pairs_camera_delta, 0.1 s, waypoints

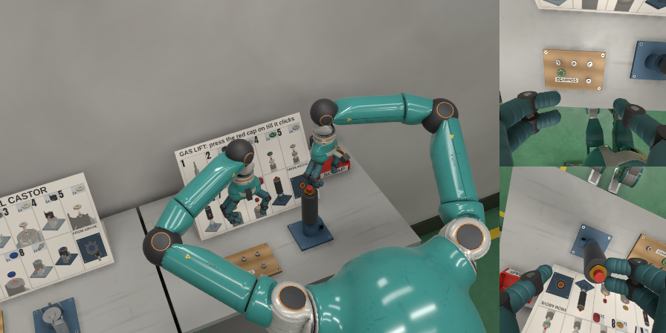R 213 32 1635, 9 73 68, -68 54 -49, 58, tips 0 -45 144, 12 31 132, -12 31 132. L -5 137 1597, 9 73 68, 93 -31 21, 58, tips 0 45 144, 12 -31 132, -12 -31 132. Base. Camera 1404, -8 -73 -68

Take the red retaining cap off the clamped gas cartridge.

R: position x=-11 y=+3 z=+6 rotation rx=+0.0 ry=-0.6 rz=+0.2 grip=-11 thumb thumb_x=+0 thumb_y=+6 thumb_z=-8 index index_x=+0 index_y=-7 index_z=-2 middle middle_x=+0 middle_y=-7 middle_z=-2 | L: position x=-7 y=-4 z=+0 rotation rx=+0.1 ry=-0.1 rz=+0.1 grip=-10 thumb thumb_x=+0 thumb_y=-6 thumb_z=-7 index index_x=+0 index_y=+6 index_z=-1 middle middle_x=+0 middle_y=+6 middle_z=-1 | base forward=-1 left=+0 turn_left=+0.0
